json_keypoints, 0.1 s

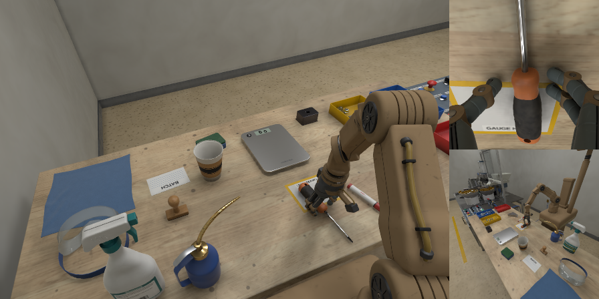R 368 -129 17, 9 1 -100, -8 100 0, 43, tips 0 -29 122, 10 28 123, -10 28 123. Camera 11 242 642, 72 -22 -66, -34 -94 -7
{"arm": {"points": [357.2, -129.8, 136.1, 370.1, -160.7, 16.6, 365.1, -97.4, 16.5], "thumb": [0.0, -29.4, 122.1], "index": [9.7, 28.5, 123.0], "middle": [-9.7, 28.5, 123.2]}}

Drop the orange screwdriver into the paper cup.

{"arm": {"points": [357.2, -129.8, 136.2, 369.8, -156.6, 16.6, 365.5, -101.7, 16.6], "thumb": [0.0, -24.4, 122.1], "index": [9.7, 23.5, 123.0], "middle": [-9.7, 23.5, 123.2]}}
